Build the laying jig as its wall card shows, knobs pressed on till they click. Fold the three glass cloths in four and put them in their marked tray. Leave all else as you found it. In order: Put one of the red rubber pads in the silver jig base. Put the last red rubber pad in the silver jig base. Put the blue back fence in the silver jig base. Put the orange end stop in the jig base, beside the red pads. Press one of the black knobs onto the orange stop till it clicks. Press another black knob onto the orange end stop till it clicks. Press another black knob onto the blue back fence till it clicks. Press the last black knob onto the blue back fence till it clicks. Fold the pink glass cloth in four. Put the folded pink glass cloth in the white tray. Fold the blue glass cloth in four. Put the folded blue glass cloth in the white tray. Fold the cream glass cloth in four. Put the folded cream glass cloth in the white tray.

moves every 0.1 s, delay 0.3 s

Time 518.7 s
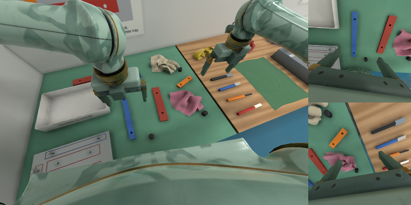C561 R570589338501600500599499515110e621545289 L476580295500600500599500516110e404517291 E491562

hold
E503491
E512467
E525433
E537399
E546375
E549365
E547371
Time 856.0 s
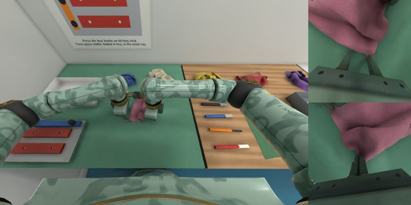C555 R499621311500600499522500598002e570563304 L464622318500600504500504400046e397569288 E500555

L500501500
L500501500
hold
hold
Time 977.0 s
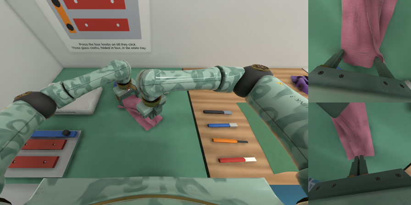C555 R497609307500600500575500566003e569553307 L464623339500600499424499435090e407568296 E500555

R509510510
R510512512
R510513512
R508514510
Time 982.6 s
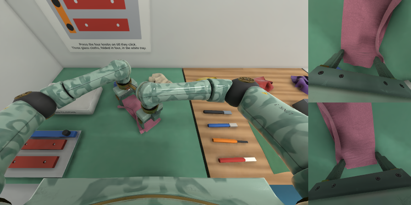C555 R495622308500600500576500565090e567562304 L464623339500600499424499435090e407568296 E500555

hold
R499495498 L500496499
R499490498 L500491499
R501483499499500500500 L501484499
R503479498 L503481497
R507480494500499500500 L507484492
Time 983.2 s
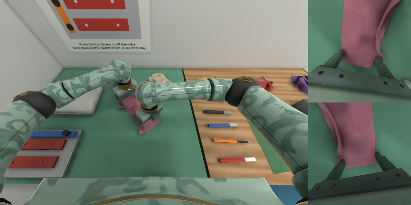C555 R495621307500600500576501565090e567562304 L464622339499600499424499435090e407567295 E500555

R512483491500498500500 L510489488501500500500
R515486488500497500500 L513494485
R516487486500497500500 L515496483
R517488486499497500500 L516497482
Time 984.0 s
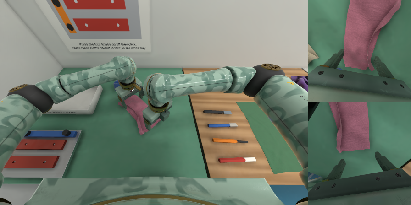C555 R504608300499600499572502569090e575552306 L472614330500600500424500435090e407563298 E500555

L502499498
hold
hold
L500500500500500500460
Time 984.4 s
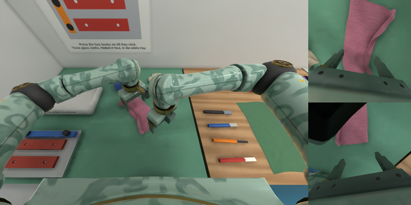C555 R507605297499600499571501571090e579549306 L476613327500600500424500435090e409562299 E500555

L500500500500500500460
L500499500500500500460
L500499499500500500460
L500499499500500500462
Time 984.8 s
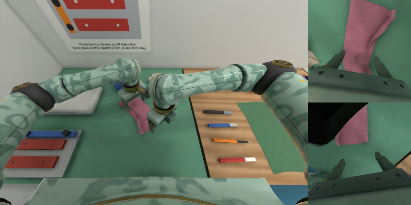C555 R507605297500600499571501571090e579549306 L476613327500600500424499435069e409562299 E500555

hold
L500500499
L502502498
L505504495
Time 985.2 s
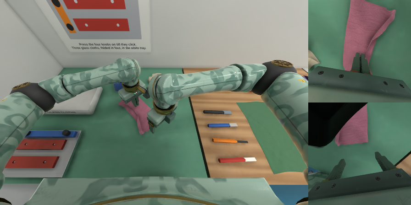C555 R507605297500600499571501571090e579549306 L476613326500600499424499435003e409562299 E500555

L507507493499500501500
L507509492499500502500
L505513494
L503515497
L501513499
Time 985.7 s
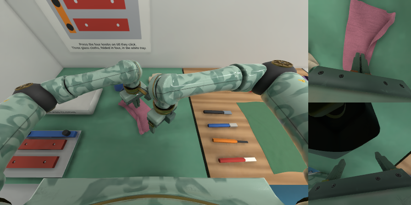C555 R507605297500600499571501571090e579549306 L478615325499600499424499435003e411563299 E500555

R500499500 L500509499
L500505499
hold
L500500500
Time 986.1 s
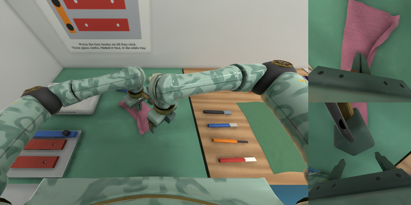C555 R507605297500600499571501571090e579549306 L479620323498600498424497435003e413566299 E500555

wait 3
L500501500
hold
L500501499
L500501499
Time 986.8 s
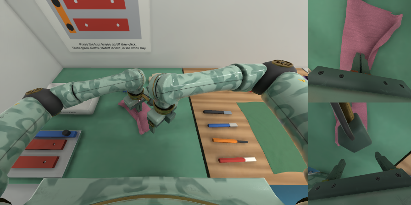C555 R507605297500600499571501571090e579549306 L479622323498600498424497435003e413567298 E500555

hold
L500501500
L500502499
hold
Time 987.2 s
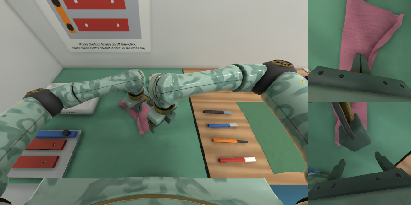C555 R507605297500600499571501571090e579549306 L479622323498600498424497435003e413568298 E500555

hold
hold
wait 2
L500501500499500500522
L500501499
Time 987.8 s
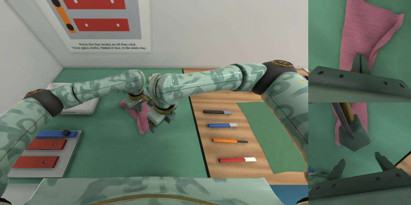C555 R507605298500600499571501571090e579549306 L479623323498600499424498435003e413568298 E500555

hold
hold
hold
hold
L499501499500500500522
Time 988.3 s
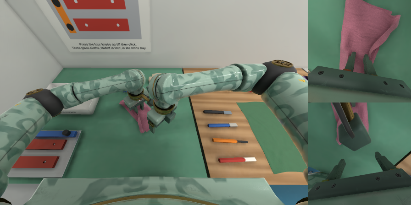C555 R507605297500600499571501571090e579549306 L479623323498600498424497435025e413568298 E500555

hold
hold
L500501499
hold
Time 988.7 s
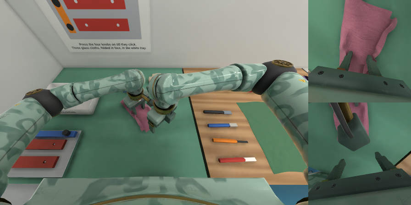C555 R507605298500600499571501571090e579549306 L479623323498600498424498435046e412568298 E500555

hold
hold
hold
hold
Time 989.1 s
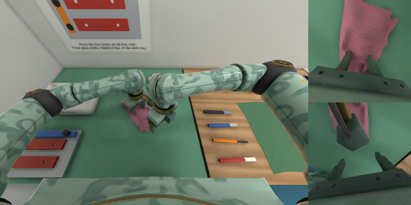C555 R507605297500600499571501571090e579549306 L479623323498600498424498435047e412568298 E500555

L500501499500500500522
hold
L499502499
hold
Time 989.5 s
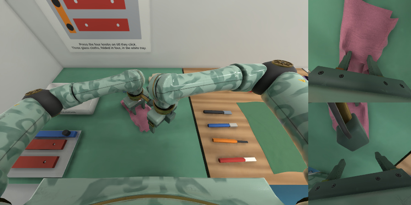C555 R507605297500600499571501571090e579549306 L479623323498600499424498435048e412568298 E500555

L500501499
hold
L500501499499500501500
hold
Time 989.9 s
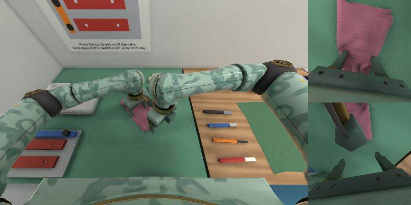C555 R507605298500600499571501571090e579549306 L479623323499600499424498435068e412568298 E500555

hold
hold
L500501499500500500522
L499501499
hold
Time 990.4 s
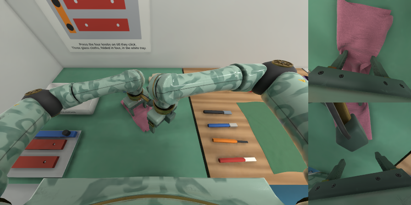C555 R507605297500600499571501571090e579549306 L479623323498600498424498435069e412568298 E500555

hold
hold
hold
hold
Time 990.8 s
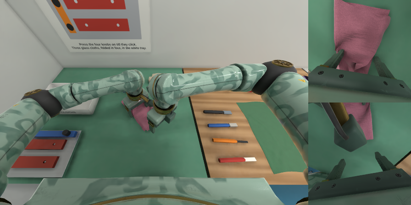C555 R507605297500600499571501571090e579549306 L478623323499600499424498435090e411568298 E500555

L500497500
L500494500
L501490500
L501486500501500500500
L501487500
L501490500
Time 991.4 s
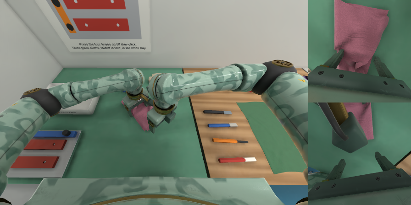C555 R507605297500600499571501571090e579549305 L478621323498600499424498435090e411567298 E500555

hold
L500498500500500499500
hold
hold
